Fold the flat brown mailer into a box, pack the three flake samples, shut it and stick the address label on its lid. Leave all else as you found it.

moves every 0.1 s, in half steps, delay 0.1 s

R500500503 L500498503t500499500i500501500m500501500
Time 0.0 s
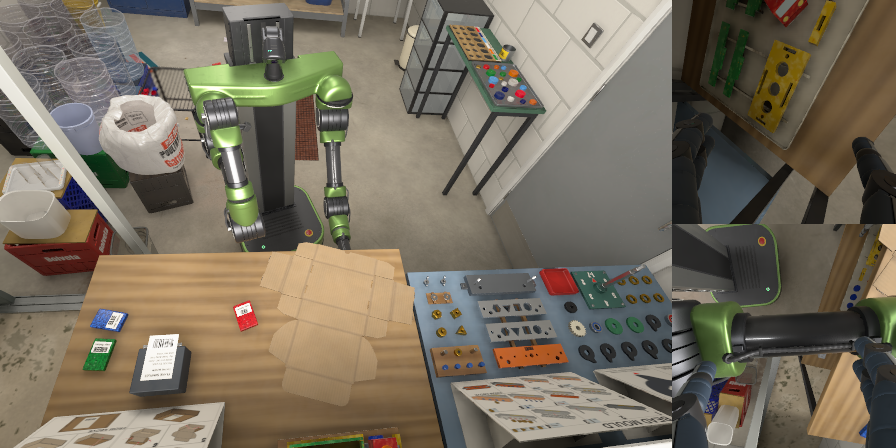C556 R438698439500600500542500409126t500425646i512574647m488574647e458721392 L552846366509588453460546579126t500575645i512426647m488426647e536783463

L498498527497500500500t500491500i500509500m500509500
L493500568492500499500t500488500i500512500m500512500
R500498503 L489500606486500498500t500489500i500511500m500511500
L488500627483500498500t500489500i500511500m500511500
L485498634482500499500t500489500i500511500m500511500
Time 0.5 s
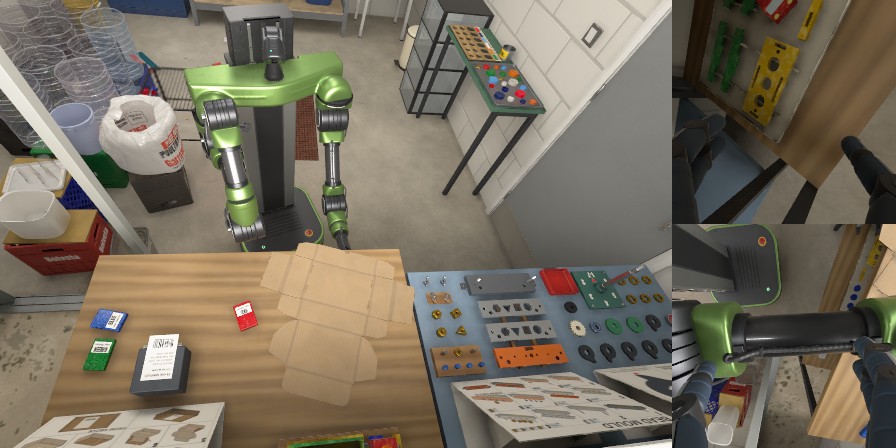C556 R438698439500600500542500409126t500425646i512574647m488574647e458721392 L551846380510585448460551576105t500562646i512439647m488439647e533795480

L486500635482500499500t500489500i500511500m500511500
L486500635482500499500t500489500i500511500m500511500
L486500635483500498500t500489500i500511500m500511500
L485500634483500498500t500489500i500511500m500511500
L487500632483500498500t500489500i500512500m500512500
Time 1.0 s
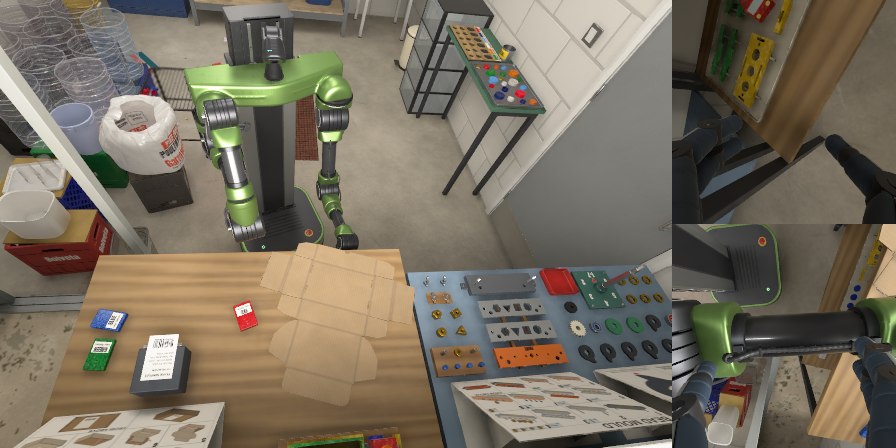C556 R438698439500600500542500409126t500425646i512574647m488574647e458721392 L548846404511578438461560570075t500547646i512454647m488454647e528805505

L487500632483500498500t500489500i500512500m500512500
L487500632482500499500t500488500i500512500m500512500
L489498606t500488500i500512500m500512500
L492498566492500499500t500494500i500504500m500504500
Lt500489497i500508498m500508498
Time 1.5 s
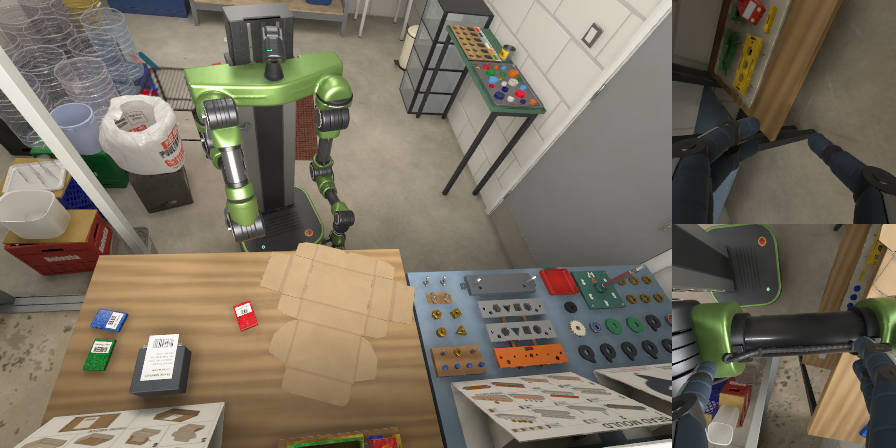C556 R438698439500600500542500409126t500425646i512574647m488574647e458721392 L546845430511570430462568562040t500529646i512472647m488472647e517807539

Lt500495500i500505500m500505500
Lt500490497i500508498m500508498
Lt500480493i500516496m500516496
Lt500496499i500503499m500503499
R500494503 L500494500t500506503i500497502m500497502
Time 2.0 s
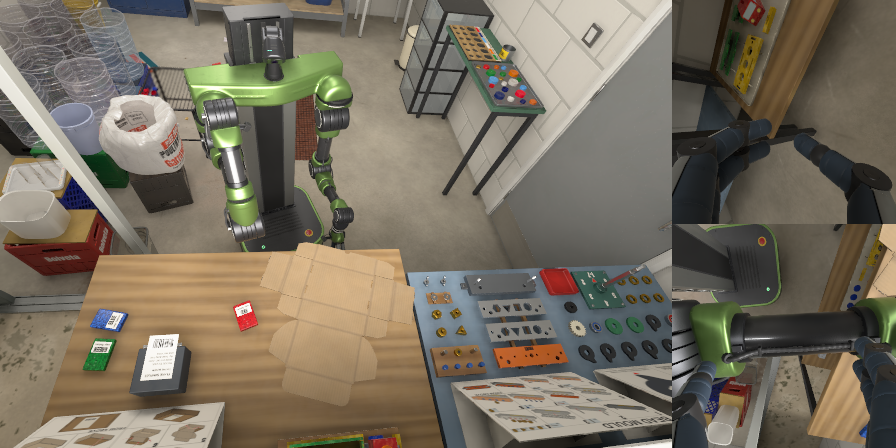C556 R438698439500600500542500409126t500425646i512574647m488574647e458721392 L546846431512570429462569562010t500512641i512485644m488485644e517806540

R500488503e500490500 L500488500e500488497
R500478503e500480500 L500478500e500478497
R500468503e500470500 L500468500i500498500m500498500e500466500
R500460503e500462500 L498460501t500501500e500458500
R498450501e500452500 L500450503e500452500
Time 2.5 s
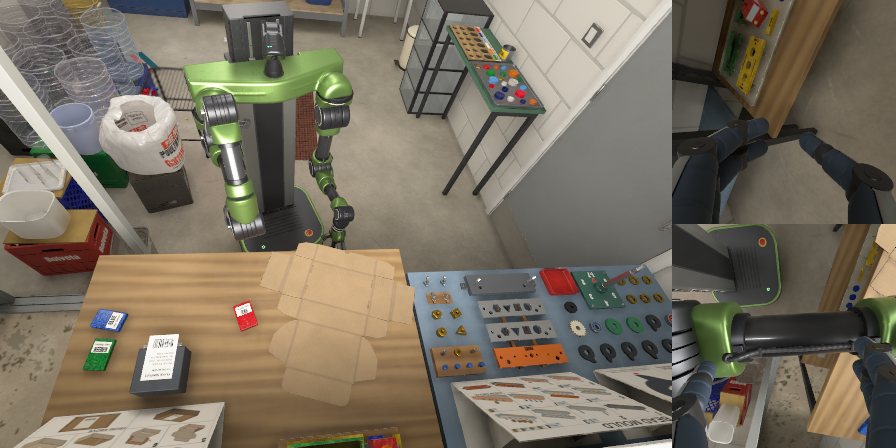C556 R438694439500600500542500409126t500425646i512574647m488574647e458716392 L546841431512570429462569562029t500524646i512477647m488477647e517802540

R498442501e500444500 L500440503e500448497
R498432501e500436500 L501432502e500446497
R500434503e500436500 L500434500e502446496
R500438503e500442500 L500438500e500446497
R500444503e500446500 L500444500e500446497
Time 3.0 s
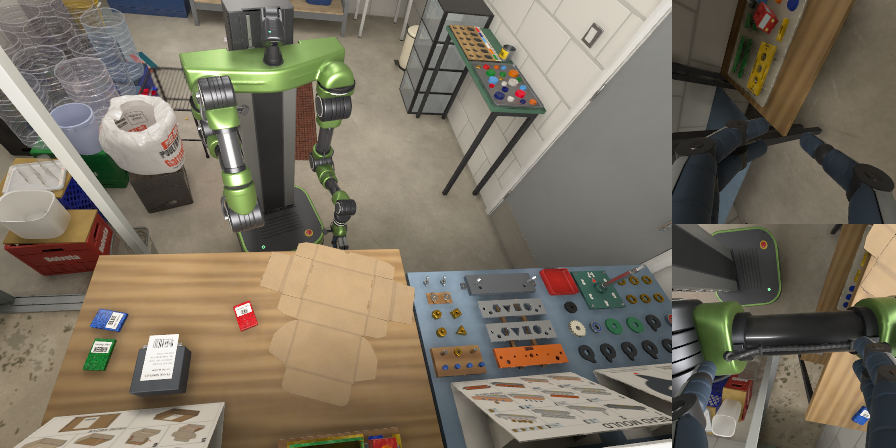C556 R438681439500600500542500409126t500425646i512574647m488574647e458704392 L546828431512570429462569562030t500524646i512477646m488477646e517791540

R500446503e500448500 L500444500e500446500
R500446503e500448500 L498444501e500446500
R500446503e500450500 L498446501e500446500
R498444501e500448500 L498444501e500446500
R498446501e500448500 L500446500e499446498
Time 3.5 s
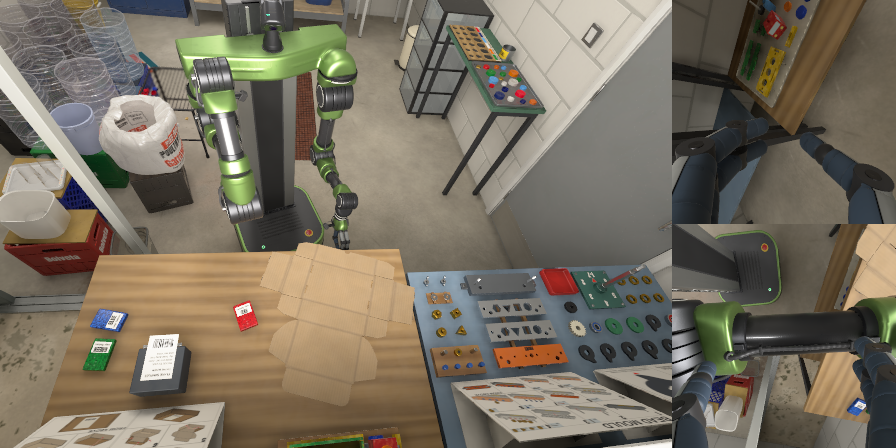C556 R438670439500600500542500409126t500425646i512574647m488574647e458693392 L546817431512570429462569562030t500524646i512477646m488477646e517780540

R498448501e500450500 L501446502e499446498
R500446503e500448500 L501444502e500446497
R500446503e501448502 L500446503e500446500
R500446503e501448502 L498446501e500446500
R500446503e500450500 L498448501e500446500
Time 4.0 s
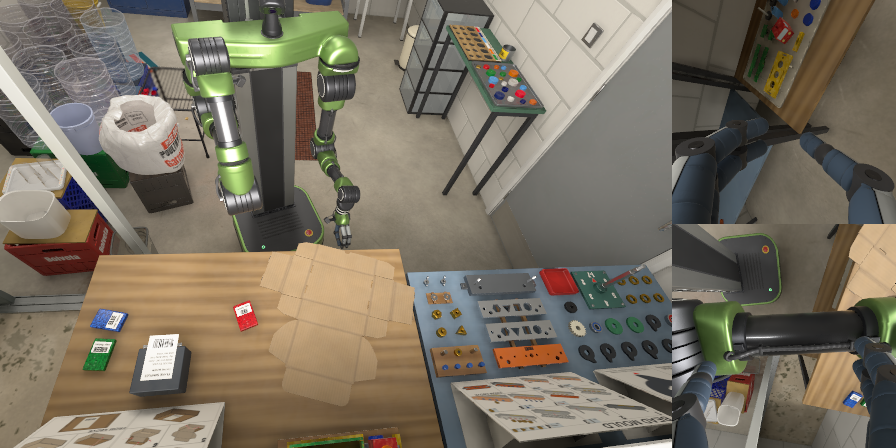C556 R438659439500600500542500409126t500425646i512574647m488574647e458682392 L546806431512570429462569562030t500524646i512477646m488477646e517769540

R500444503e500446500 L500444500e500446497
R500444503e500448500 L500444500e500446497
R500446503e500448500 L500446500e500446497
R498446501e500448500 L498444501e500446500
R498446501e500450500 L500446503e500446500
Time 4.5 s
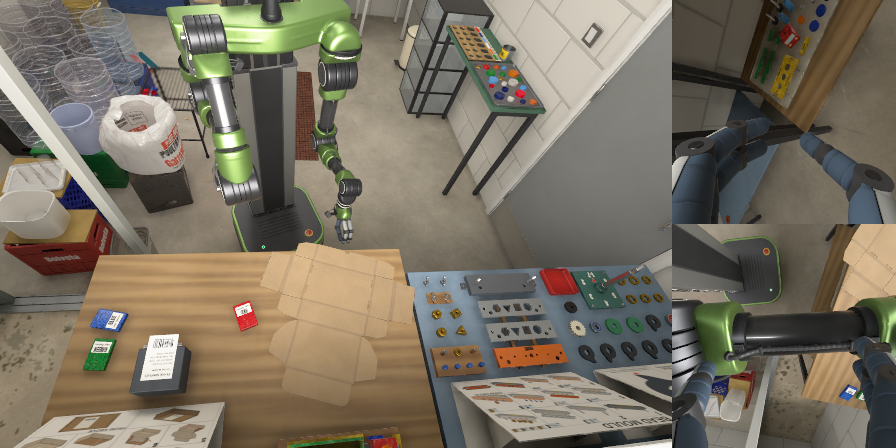C556 R438648439500600500542500409126t500425646i512574647m488574647e458670392 L546795431512570429462569562030t500524646i512477646m488477646e517757540

R498446501e500448500 L500444503e500446500
R500444503e500448500 L500444503e500446497
R500444503e500446500 L500444500e500446497
R500444503e500448500 L500444500e500446497
R500446503e500450500 L500446500e500446497
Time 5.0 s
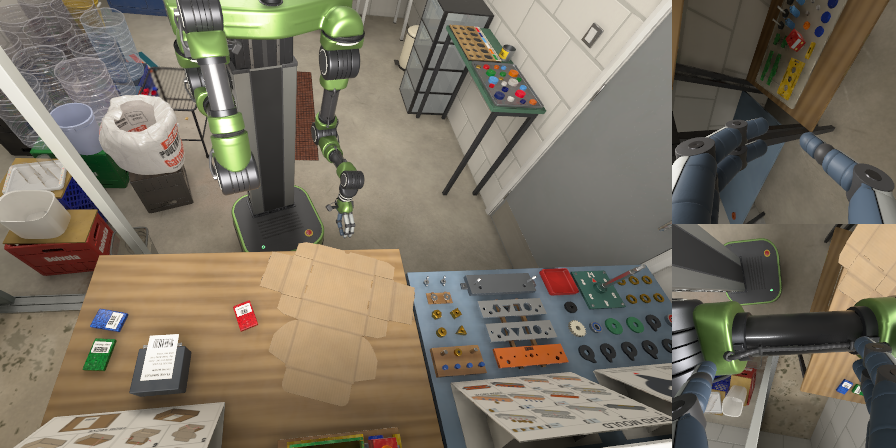C556 R438636439500600500542500409126t500425646i512574647m488574647e458659392 L546784431512570429462569562030t500524646i512477646m488477646e517746540

R500446503e500450500 L498446501e500446500
R500448503e500450500 L500446503e500446500
R500446503e500448500 L500446503e500446500
R500446503e500448500 L500444503e500446497
R500444503e500448500 L498444501e500446497
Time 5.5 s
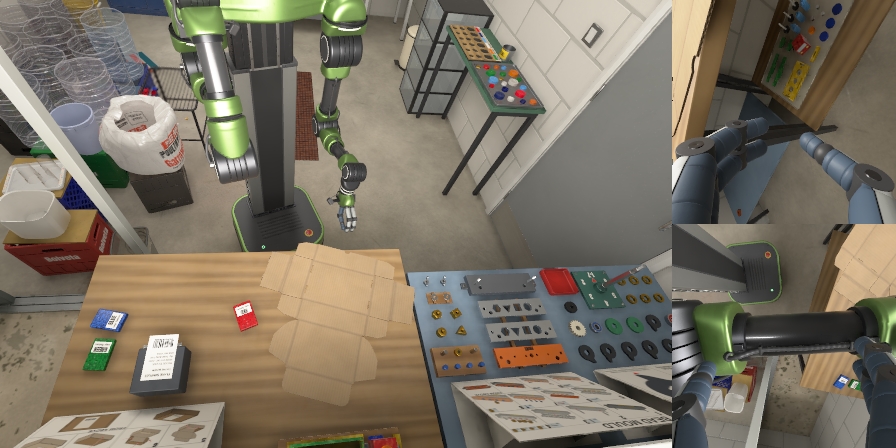C556 R438625439500600500542500409126t500425646i512574647m488574647e458648392 L546773431512570429462569562030t500524646i512477646m488477646e517735540

R500448503e500450500 L498448501e500446497
R500454503e500458500 L500456500e500446500
R500464503e498468501 L501464502e500452500
R498474501 L500474503e500466500
L500484503e500482500
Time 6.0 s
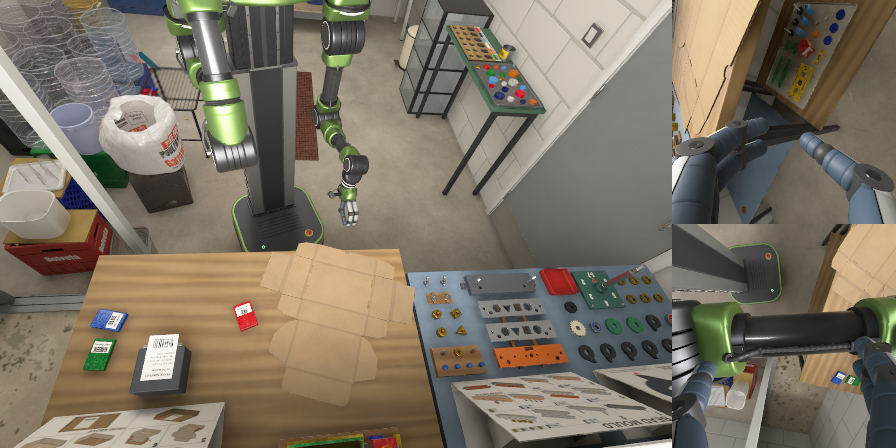C556 R438617439500600500542500409126t500425646i512574647m488574647e458640392 L546764431512570429462569562030t500524646i512477646m488477646e517725540

hold
R498496504
hold
hold
hold
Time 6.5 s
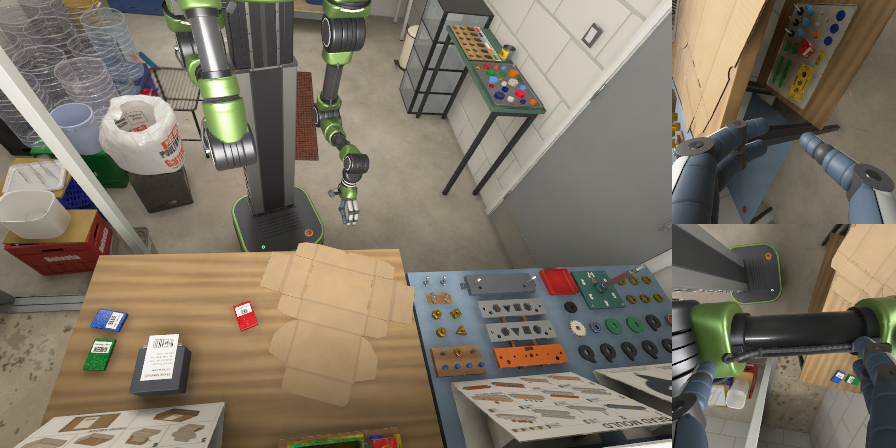C556 R438616439500600500542500409126t500425646i512574647m488574647e458639392 L546763431512570429462569562030t500524646i512477646m488477646e517724540

R500488503518500507500t500501500i500499500m500499500
R502478503536500515500t500510500i500490500m500490500
R505470496548502521500t500512500i500488500m500488500
R508468491554502525500t500511500i500489500m500489500
R511468484555502524500t500510499i500490499m500490499
R512470479556500525500t500511500i500489500m500489500
